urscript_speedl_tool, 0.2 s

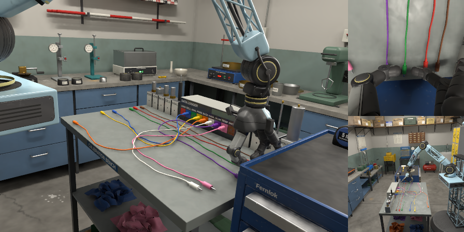R 244 357 733, 3 100 2, 84 -4 55, 23, tips 0 -24 158, 30 125 157, 0 22 160, -30 123 159. Base. Camera 1242, 2 29 96, 100 -6 0

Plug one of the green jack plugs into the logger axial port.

speedl(in_tool([0.010, -0.002, 0.098, 0.05, 0.00, 0.10]), a=5)
rq_move(217)
set_thumb([0.000, 0.000, 0.000])
set_index([0.000, 0.000, 0.000])
set_middle([0.000, 0.000, 0.000])
set_ring([0.000, 0.000, 0.000])
set_base([0.000, 0.000, 0.00])
